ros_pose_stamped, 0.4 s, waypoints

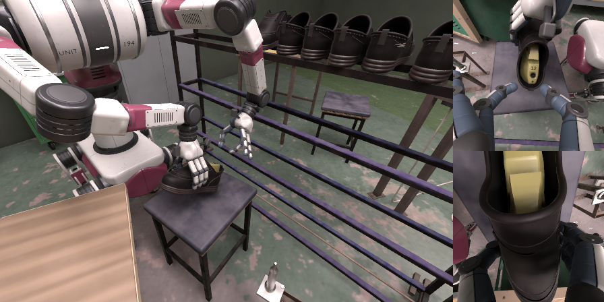R 498 81 588, 14 -20 -97, 99 9 12, 82, tips 0 -49 145, 23 48 147, 0 51 147, -23 52 147. L 503 265 634, 0 -75 -67, -100 0 0, 37, tips 0 29 145, 23 -103 129, 0 -26 146, -23 -103 129. Camera 1006 -220 1120, -58 56 -59, 70 72 -1
right_pose: {position: {x: 0.4983, y: 0.0815, z: 0.5877}, orientation: {x: 0.676, y: 0.727, z: -0.025, w: 0.119}}
right_gripper: {position: 0.0815}
right_thumb: {thumb_x: 0.0000, thumb_y: -0.0485, thumb_z: 0.1450}
right_index: {index_x: 0.0230, index_y: 0.0482, index_z: 0.1467}
right_middle: {middle_x: 0.0000, middle_y: 0.0507, middle_z: 0.1468}
right_ring: {ring_x: -0.0230, ring_y: 0.0522, ring_z: 0.1470}
left_pose: {position: {x: 0.5034, y: 0.2651, z: 0.6339}, orientation: {x: 0.647, y: -0.644, z: 0.288, w: 0.290}}
left_gripper: {position: 0.0374}
left_thumb: {thumb_x: 0.0000, thumb_y: 0.0287, thumb_z: 0.1451}
left_index: {index_x: 0.0230, index_y: -0.1025, index_z: 0.1289}
left_middle: {middle_x: 0.0000, middle_y: -0.0264, middle_z: 0.1463}
left_ring: {ring_x: -0.0230, ring_y: -0.1027, ring_z: 0.1292}

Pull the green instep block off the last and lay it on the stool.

right_pose: {position: {x: 0.5012, y: 0.0566, z: 0.5640}, orientation: {x: 0.695, y: 0.718, z: 0.033, w: 0.020}}
right_gripper: {position: 0.0671}
right_thumb: {thumb_x: 0.0000, thumb_y: -0.0078, thumb_z: 0.1360}
right_index: {index_x: 0.0230, index_y: 0.0273, index_z: 0.1455}
right_middle: {middle_x: 0.0000, middle_y: 0.0287, middle_z: 0.1458}
right_ring: {ring_x: -0.0230, ring_y: 0.0301, ring_z: 0.1458}
left_pose: {position: {x: 0.5036, y: 0.2546, z: 0.6320}, orientation: {x: 0.647, y: -0.644, z: 0.289, w: 0.290}}
left_gripper: {position: 0.0382}
left_thumb: {thumb_x: 0.0000, thumb_y: 0.0292, thumb_z: 0.1452}
left_index: {index_x: 0.0230, index_y: -0.1026, index_z: 0.1288}
left_middle: {middle_x: 0.0000, middle_y: -0.0268, middle_z: 0.1464}
left_ring: {ring_x: -0.0230, ring_y: -0.1028, ring_z: 0.1286}
